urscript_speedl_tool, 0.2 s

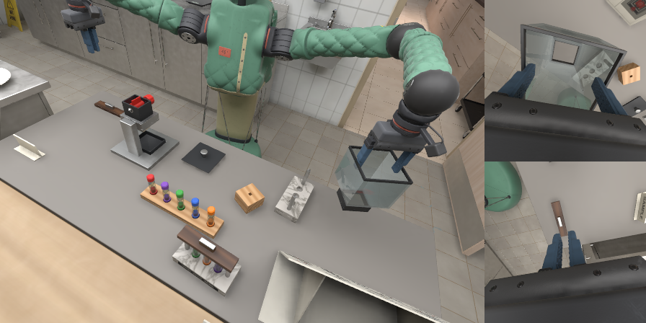R -477 386 884, 0 100 0, -45 0 -89, 12. L 399 413 439, 0 100 0, -100 0 1, 94. Base. Camera 687, 8 70 71, 99 -12 0

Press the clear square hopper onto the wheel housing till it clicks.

speedl(in_tool([0.000, 0.000, 0.000, 0.00, 0.00, 0.00]), a=5) # right
rq_move(228) # right
speedl(in_tool([-0.082, 0.204, -0.119, 0.01, 0.00, -0.37]), a=5) # left
rq_move(31) # left
set_base([0.000, 0.000, 0.00])
